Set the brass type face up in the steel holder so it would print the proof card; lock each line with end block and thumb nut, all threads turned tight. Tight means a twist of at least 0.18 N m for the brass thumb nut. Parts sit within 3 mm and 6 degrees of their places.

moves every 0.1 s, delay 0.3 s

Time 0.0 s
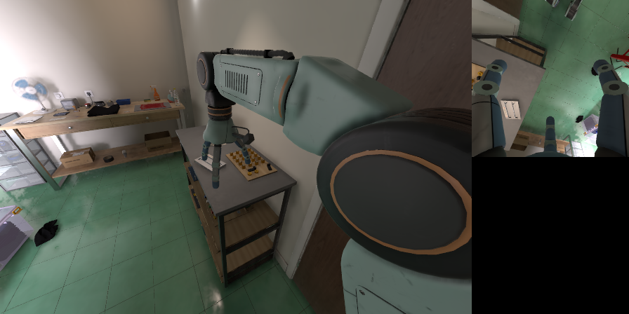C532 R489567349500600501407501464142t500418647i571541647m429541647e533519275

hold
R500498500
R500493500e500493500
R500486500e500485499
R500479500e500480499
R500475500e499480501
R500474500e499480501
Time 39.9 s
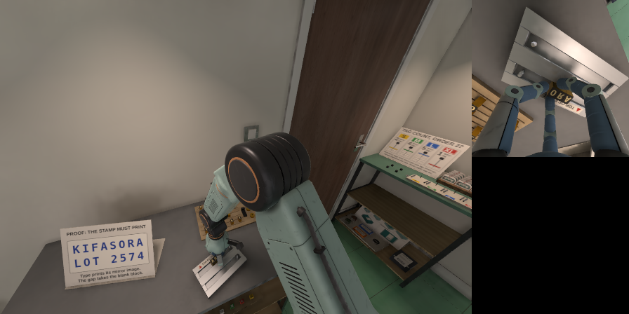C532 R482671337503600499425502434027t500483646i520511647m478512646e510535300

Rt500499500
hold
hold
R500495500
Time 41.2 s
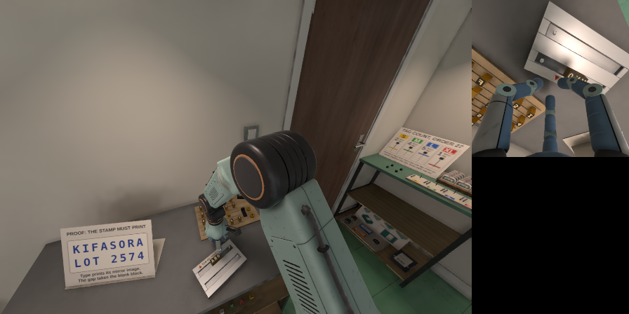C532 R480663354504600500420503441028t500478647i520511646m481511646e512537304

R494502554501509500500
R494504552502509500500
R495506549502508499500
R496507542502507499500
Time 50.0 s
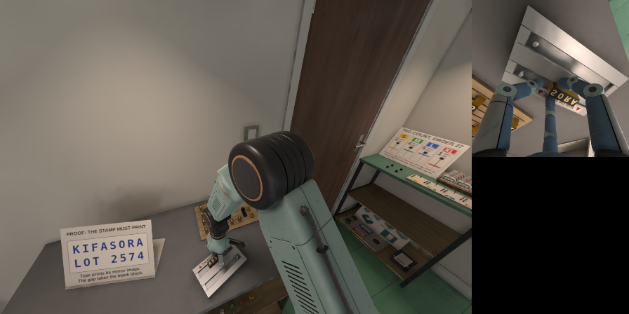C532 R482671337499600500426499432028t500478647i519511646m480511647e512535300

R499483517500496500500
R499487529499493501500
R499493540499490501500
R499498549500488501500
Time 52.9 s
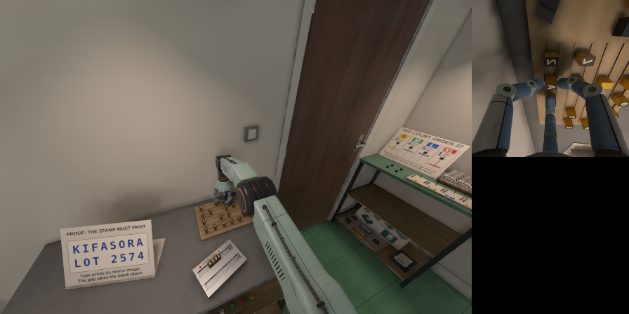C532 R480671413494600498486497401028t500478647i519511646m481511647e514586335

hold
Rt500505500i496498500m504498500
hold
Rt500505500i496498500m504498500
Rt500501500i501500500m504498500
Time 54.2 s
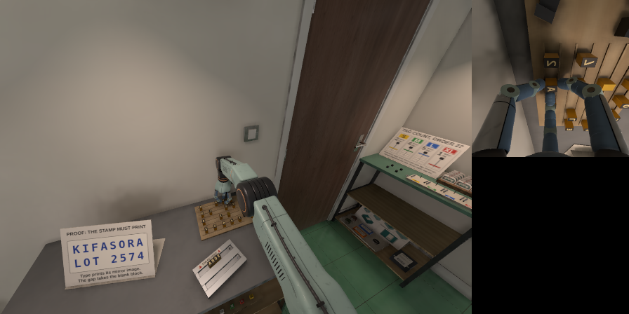C532 R480672413494600498486497401018t500482647i519511647m490505647e513586335

R500499500t500508496i489494495m509495494
R500494500m508495495
R500489499500501500500i490494495
R500483497500504500500t500508497i490493495
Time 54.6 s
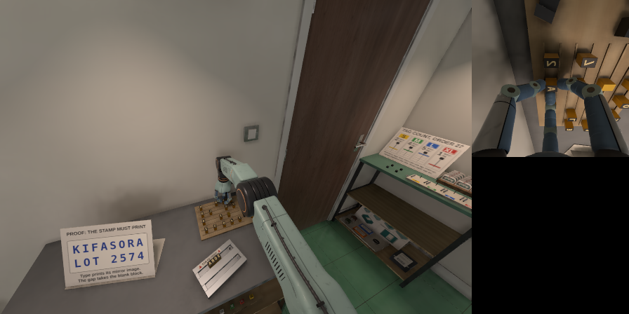C532 R480672412494600498486497401014t500484646i517510646m492504646e514586335

R500480492499508500500i491493495
R501483483499518499500
R502490473498529498500
R503495463497540498500t500509496i490492495m509495495
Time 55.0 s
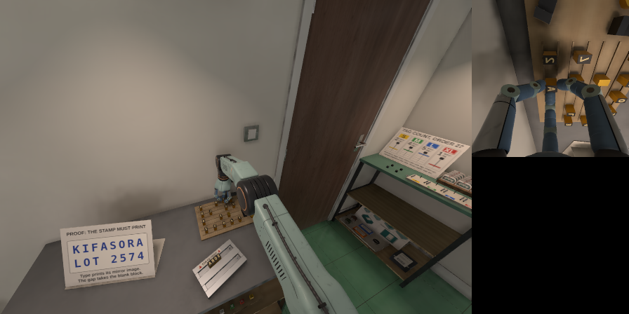C532 R480666412493600498482497402014t500484646i517510646m492504645e514579334

R504498456497548498500t500510495i488492494m510494494
R504499452497553497500i487491493m511494493
R503500451497554497500m511494494
R503500450497556497500t500510495
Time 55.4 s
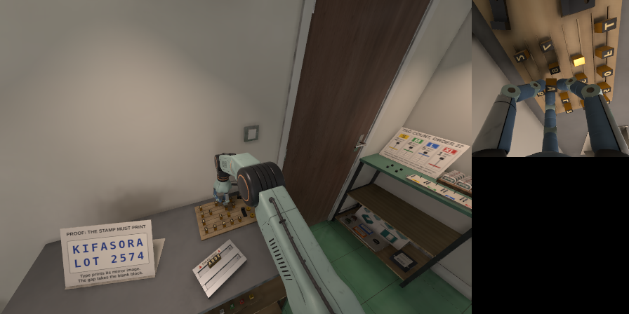C532 R481663396494600498431495428013t500484646i517510646m492504645e515560325

R504500450497555498500
R504500451497554498500
R504500451498555498500
R504501451498555497500
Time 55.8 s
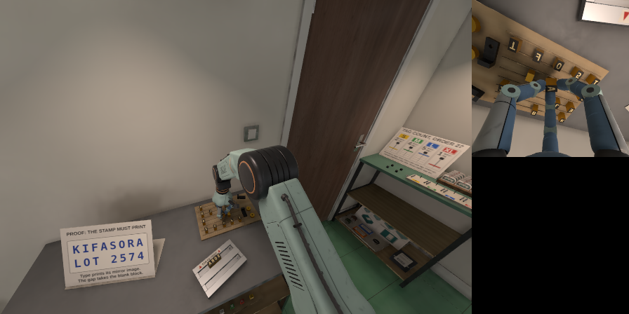C532 R483663375496600499400496501013t500484646i517510646m493504646e515545314

R503502451498554498500
R503503455498550498500
R503503461499544499500
R502503472499533499500
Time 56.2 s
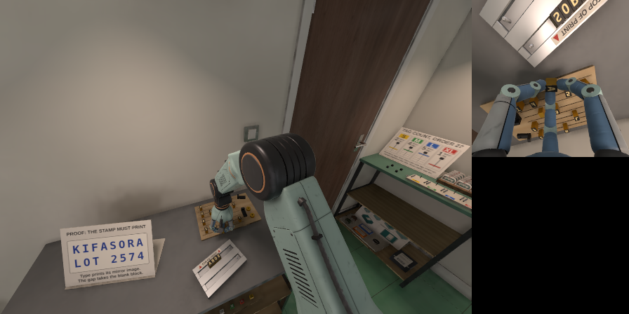C532 R484663356498600500425498566013t500484646i517510646m493504646e516535304

R502503482499521499500
R501502491499511500500
R500501496
Ri488490493
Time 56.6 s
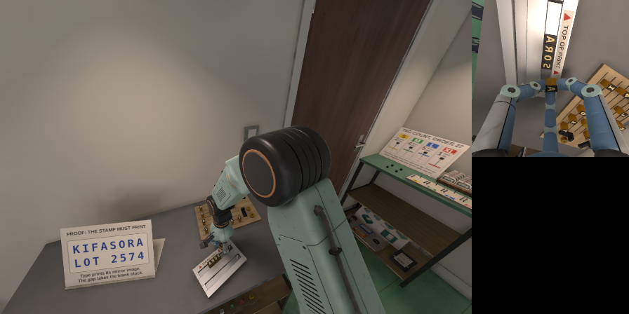C532 R485664341499600500476500597013t500484646i517510646m493504646e516531298

hold
hold
R500503499501501499500
R499506498501502499500
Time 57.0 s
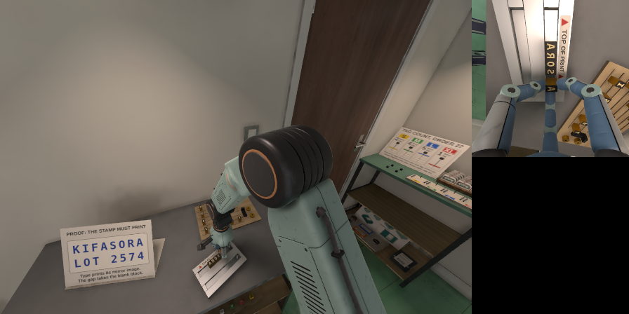C532 R485665340499600499479500598013t500484646i517510646m493504646e516531298

R499508498501502499500
R500509499
R500509499
R500508500
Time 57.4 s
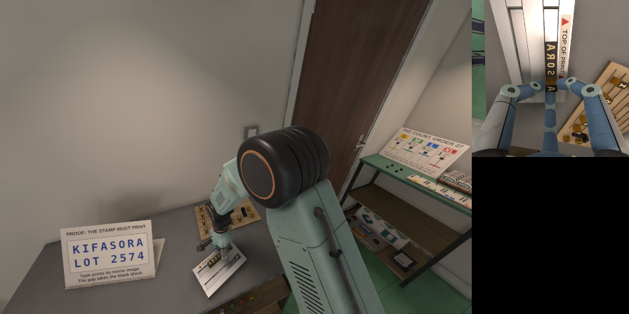C532 R485666339500600500481500598013t500484646i517510646m493504646e514532299

R500507500
R500505499
R498503498
R496501497
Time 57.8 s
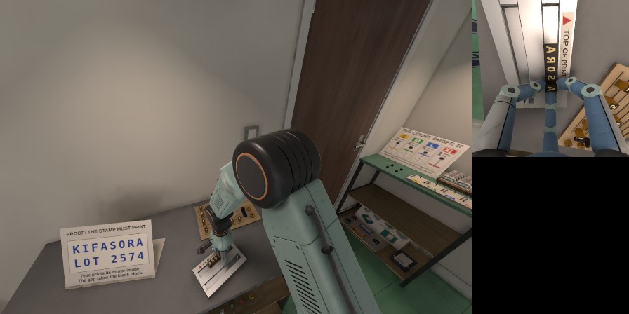C532 R485670339500600501481499598013t500484646i517510646m493504646e513534301

R494500495t501510495m509494494
R493500494
R495500495
R497500496
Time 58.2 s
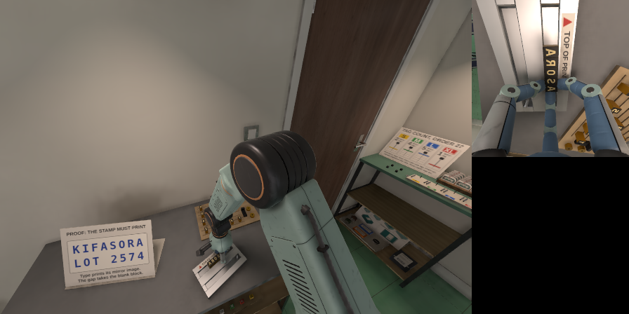C532 R484671338500600501482499598013t500484646i517510646m493504646e512535300

R498500498
hold
hold
hold
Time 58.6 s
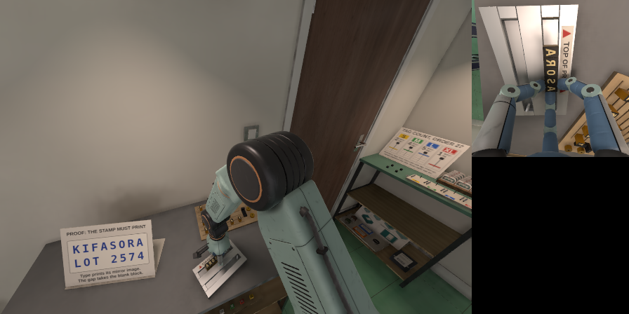C532 R482671336500600501482499598013t500484646i517510646m493504645e511535300

Rt501507497i491493495m506496497
Rt500502499i497498499m502499499
Rt500499500i501501500m499501500
Rt500497500i503502500m497502500
Rt500496500i504502500m496502500
hold
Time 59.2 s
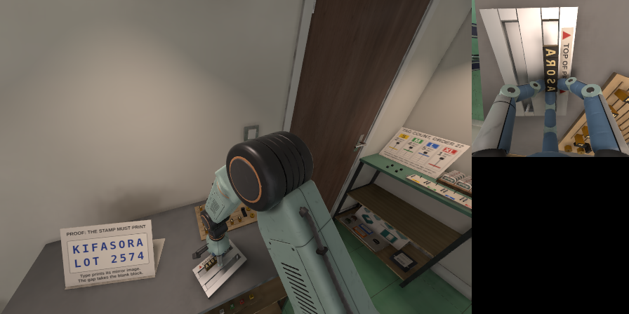C532 R482671336500600501481499598015t500483646i517510646m492504646e511535300

Ri501500500m492504500
Rt500499500i498499500m492504500
Rm494504501
hold
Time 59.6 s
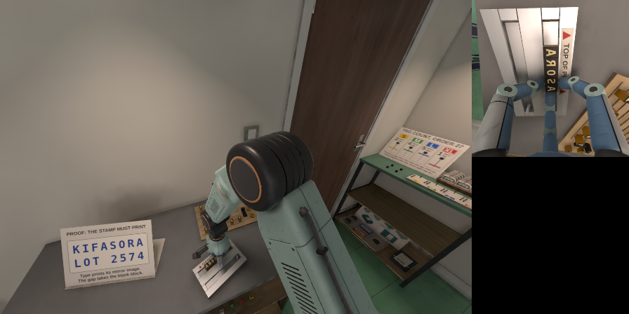C532 R482671336500600501481499598023t500479646i521512646m489506646e511535300

hold
R500495500500501500500m499501500
R501490502500503500500
R503485509500509501500
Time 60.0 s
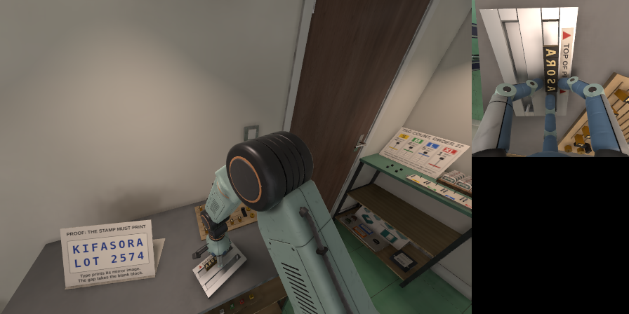C532 R482671336500600501481499598027t500478646i519511646m482510647e511535300

R505483518499517501500
R508487532499529501500
R511493544499540502500
R514499553498549502500
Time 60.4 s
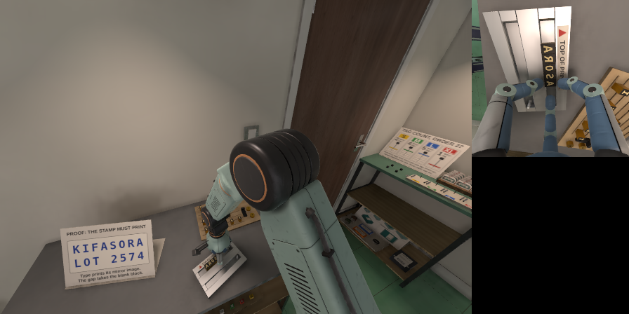C532 R483666340499600500495500600028t500478646i519511646m481511646e514532299

R515503558497554502500
R514506555497550501500
R513507548497544501500
R510507536498534501500
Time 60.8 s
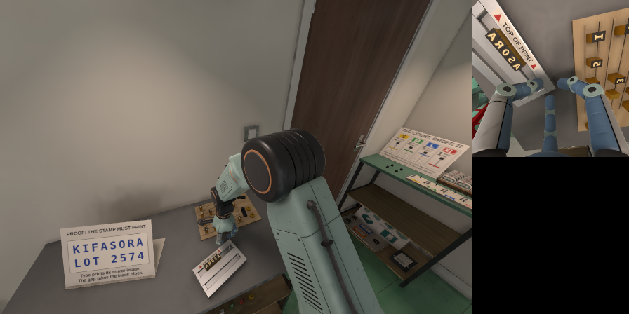C532 R488664359497600499552503585028t500478646i519511646m481511646e518538309

R506505523499522500500
R503503511500511500500
R501502504
hold
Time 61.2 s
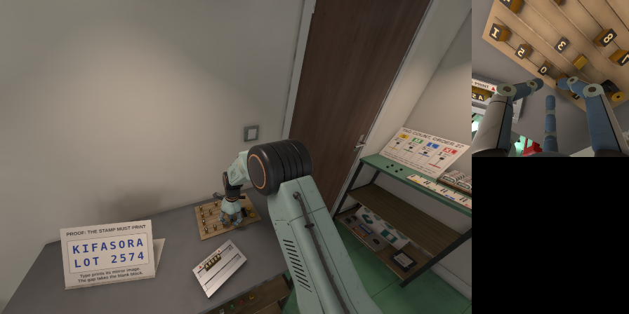C532 R493667377494600497590507542028t500478646i519511646m481511646e520547318

R500500500500500500500
hold
hold
R499502499
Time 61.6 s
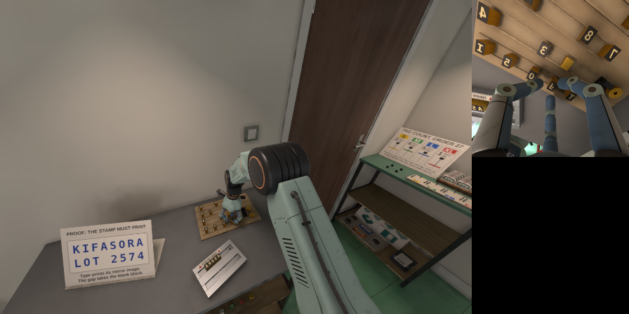C532 R493668379493600497593507536028t500478646i519511646m481511646e520548319

R499504499
R499507499500499500500
R500508500
R500508500
R500505500
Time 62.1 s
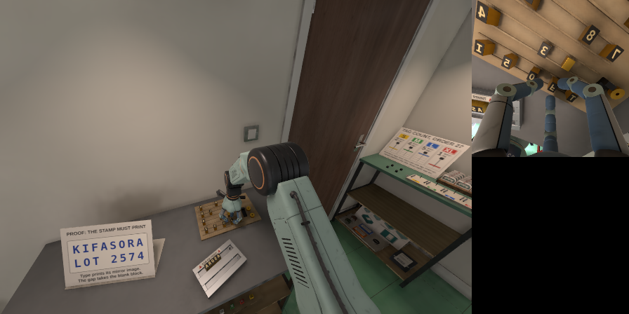C532 R493670378493600497593507537028t500478646i519511646m481511646e520548319

R500503500
Rt500499500
hold
hold
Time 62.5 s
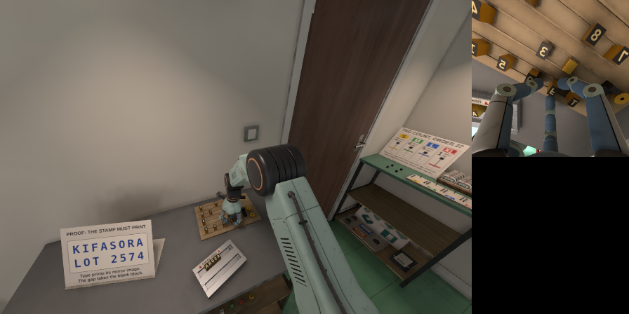C532 R493672378493600497593507537028t500478646i519511646m481511646e519550320

hold
Rt500504500i496498500m504498500
hold
Rt500504500i496498500m504497500
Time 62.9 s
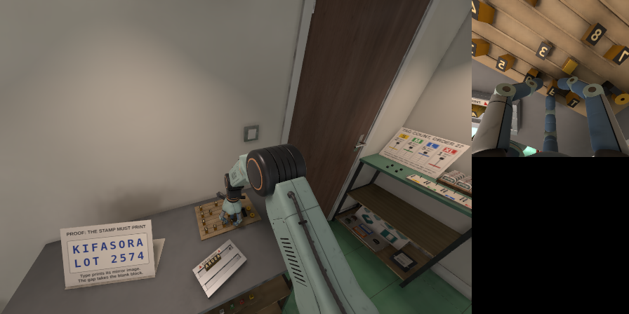C532 R493672378493600497593507537028t500478646i519511646m481511646e519550320

Rt500504500i501500500m500499500
Rt500504501m500501500
Rt500504501
Rt500505500
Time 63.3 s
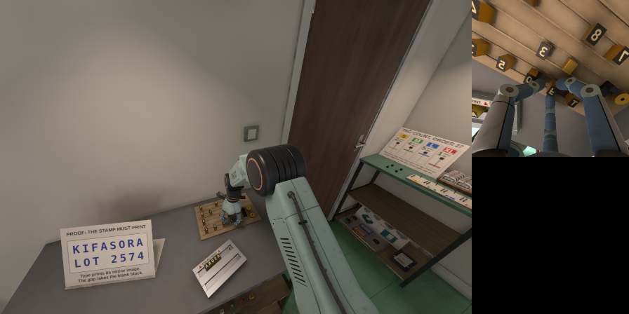C532 R493672378493600497593507537021t500483646i517509647m483509647e519550320

Rt500506500
Rt500506500
Rt500506500
Rt500502499i498499499m502498499
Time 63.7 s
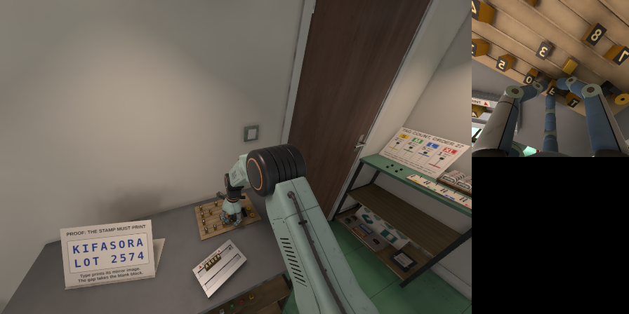C532 R493672378493600497593507537018t500489647i518510647m483510647e519550320

Rt500504497i493496497m507495497
Rt500507495i488494495m512493494
Rt500509495i487493494m514493493
R500497500
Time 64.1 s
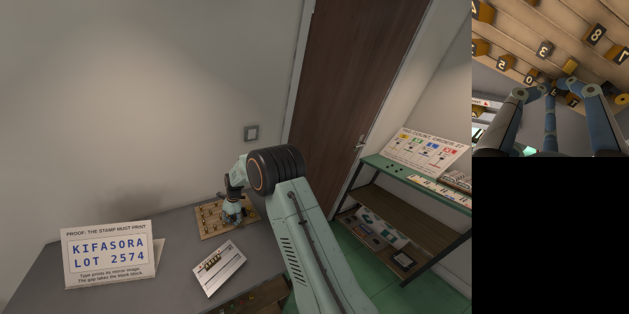C532 R493672378493600497593507537014t500493646i517509646m484509647e519550320

R500491500
R500485499501498500500
R500481498501495500500
R499482495501488500500
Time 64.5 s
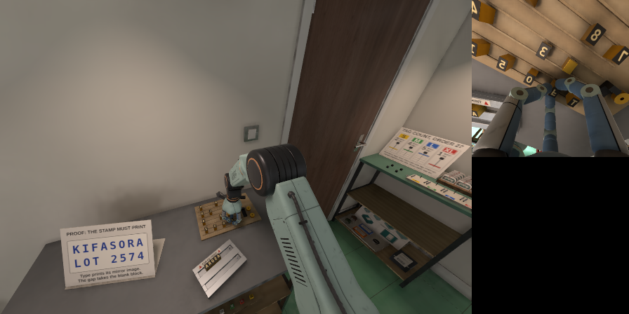C532 R493669378493600497592507537011t500495645i516508646m485508646e520549319

R498487491501478500500
R497494487502467500500
R496498484503458500500
R496500481503451500500
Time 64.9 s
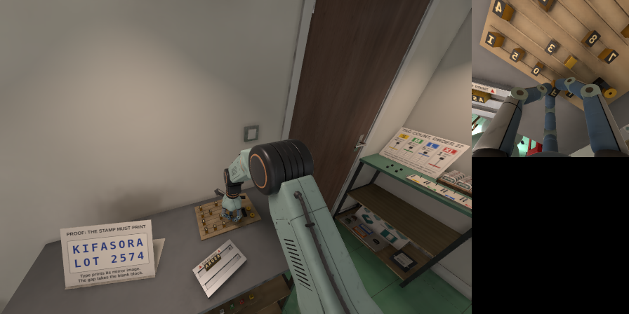C532 R493663376494600498584506554011t500495645i516508646m485508646e520544316

R496499480502449501500
R496500479502447501500
R496500479503447500500
R496500479503447500500
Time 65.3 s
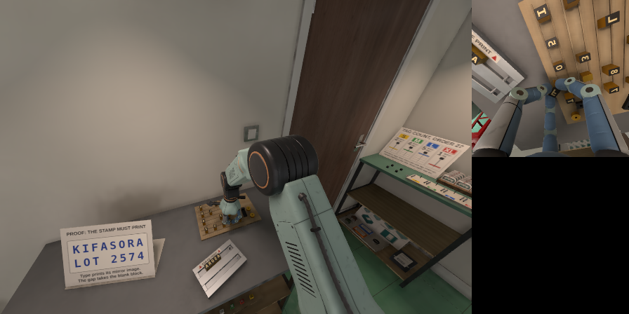C532 R491663369495600498530503595011t500495645i516508646m485508646e519540311

R496499480502447500500t500506496i488493493
R496500480502447500500
R496500480502448500500
R496500479502447500500
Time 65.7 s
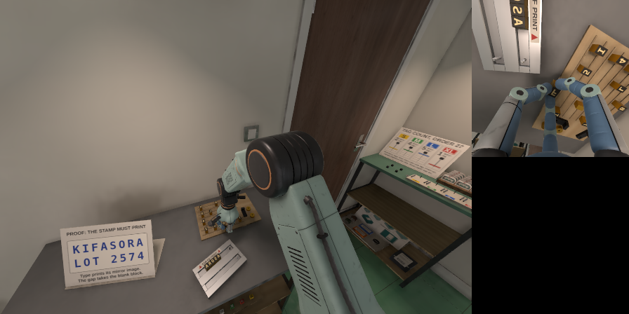C532 R489663360496600499453499588011t500495645i516508646m485508646e518536307

R496500479501447500500
R496500480501447500500
R496501480501447499500
R496502480501449499500
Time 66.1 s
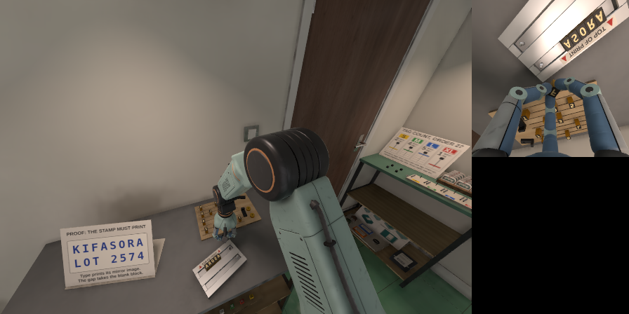C532 R487663351497600499404498529011t500494645i516507645m485508646e517533302

R496503482501455500500
R497503486501463500500
R498503491500474500500
R499503494500485500500
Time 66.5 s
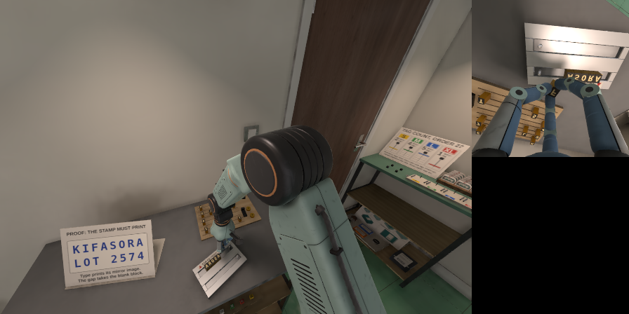C532 R485664342499600500413499450011t500494645i516507645m485508646e516531299

R499502497500493500500t500507497i487495494m513493493
R500500499
hold
hold
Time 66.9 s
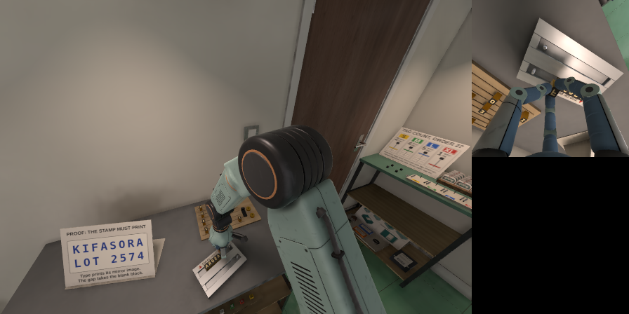C532 R485665339499600500425499434011t500494645i516507645m485508646e515531298

hold
R500503501501502500500
R500506501501503500500
R500508501
R500509501
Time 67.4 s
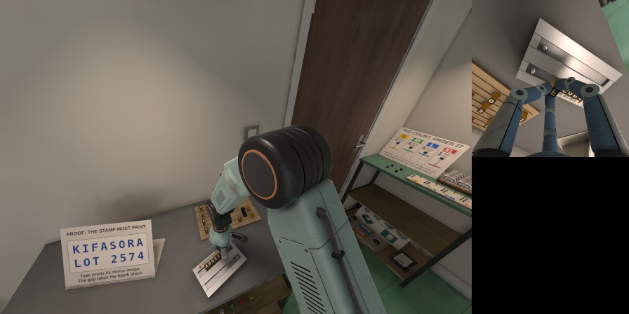C532 R485665340499600501424500435011t500494646i516508645m485508646e515531298

R500509501
R500508500
R500507500
R500505499
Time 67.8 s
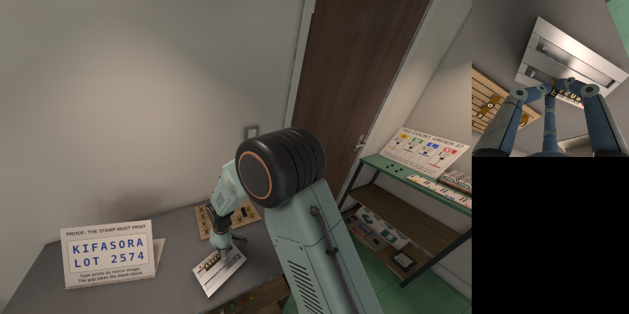C532 R485669340499600501423500436011t500494646i516508645m485508646e514533300

R498503498
R496501497
R494500495
R493500494
